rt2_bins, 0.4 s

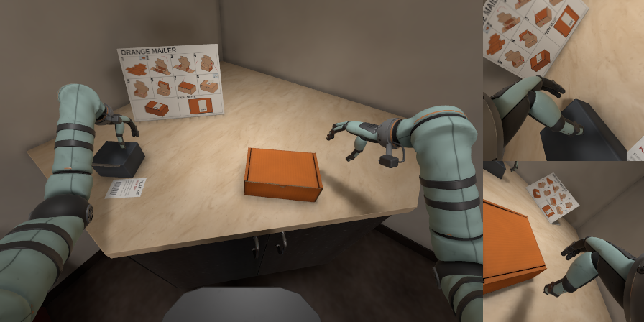R 481 -272 172, 22 13 -97, 84 48 25, 63, tips 12 1 105, 17 77 105, 3 77 105. L 598 395 93, -18 1 -98, -98 6 18, 69, tips 12 1 104, 18 -80 105, 4 -81 105. Base. Head 0 45. Camera 105 0 533, 67 0 -74, 0 -100 0

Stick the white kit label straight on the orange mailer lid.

0 128 128 128 128 128 128 56 128 128 128 128 128 128 128 128 128 128 128 139 126 115 128 35 128 128 128 128 128 128 128 128 128 128 128 128 128 128
